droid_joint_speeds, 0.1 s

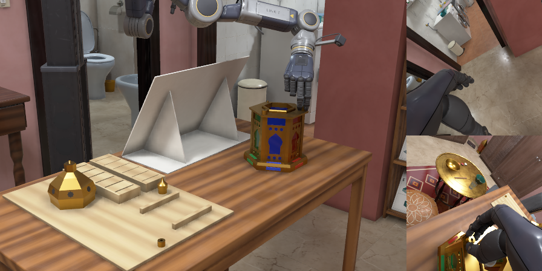R joints -1 56 -20 22 -17 -94 117, 600 -276 176, 0 -1 -100, -26 -97 1, 8, tips 14 34 124, 24 56 126, 6 57 126, -10 43 56, -22 42 51. L joints 79 20 -11 119 9 -102 -3, 243 549 355, 0 0 -100, -50 -86 0, 96, tips 15 12 123, 21 -106 124, 4 -106 125, -13 -107 122, -28 -104 102. Torso joints 791. Base. Camera 283 -1621 553, 3 94 -33, 100 -3 1

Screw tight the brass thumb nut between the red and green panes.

[0.32, -0.61, -0.27, 1.21, -0.12, 0.09, -1.09, 0.88, 0.001, -0.018, 0.000, -0.003, 0.016, 0.000, 0.000, 0.016, 0.002, 0.000, 0.000, 0.000, 0.000, 0.000, 0.000, 0.00, 0.00, 0.00, 0.00, 0.00, 0.00, 0.00, 0.00, 0.000, 0.000, 0.000, 0.000, 0.000, 0.000, 0.000, 0.000, 0.000, 0.000, 0.000, 0.000, 0.000, 0.000, 0.000, 0.000, 0.000, 0.000, 0.00]
